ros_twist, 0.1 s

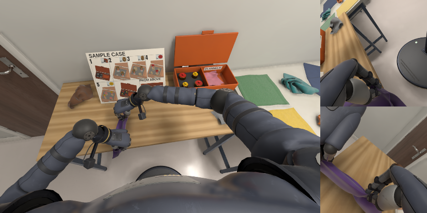R 448 146 926, 1 19 -98, 1 98 19, 0, tips 15 39 124, 25 49 125, 6 49 126, -10 43 56, -22 42 51. L 288 146 925, 0 19 -98, 0 98 19, 0, tips 13 -38 125, 24 -46 124, 6 -49 126, -10 -43 56, -22 -41 51. Base. Head -8 58. Camera 118 -10 1527, 52 -7 -85, -14 -99 0

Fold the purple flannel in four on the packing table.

right_twist: {linear: {x: 0.006, y: -0.063, z: -0.049}, angular: {x: 0.11, y: 0.05, z: 0.01}}
right_gripper: {position: 0.000}
right_thumb: {thumb_x: 0.000, thumb_y: 0.000, thumb_z: 0.000}
right_index: {index_x: 0.000, index_y: 0.000, index_z: 0.000}
right_middle: {middle_x: 0.000, middle_y: 0.000, middle_z: 0.000}
right_ring: {ring_x: 0.000, ring_y: 0.000, ring_z: 0.000}
right_little: {little_x: 0.000, little_y: 0.000, little_z: 0.000}
left_twist: {linear: {x: -0.005, y: -0.061, z: -0.053}, angular: {x: 0.15, y: -0.03, z: -0.01}}
left_gripper: {position: 0.000}
left_thumb: {thumb_x: 0.000, thumb_y: 0.000, thumb_z: 0.000}
left_index: {index_x: 0.000, index_y: 0.000, index_z: 0.000}
left_middle: {middle_x: 0.000, middle_y: 0.000, middle_z: 0.000}
left_ring: {ring_x: 0.000, ring_y: 0.000, ring_z: 0.000}
left_little: {little_x: 0.000, little_y: 0.000, little_z: 0.000}
cmd_vel: {linear: {x: 0.000, y: 0.000}, angular: {z: 0.00}}
head: {pan: 0.00, tilt: 0.00}
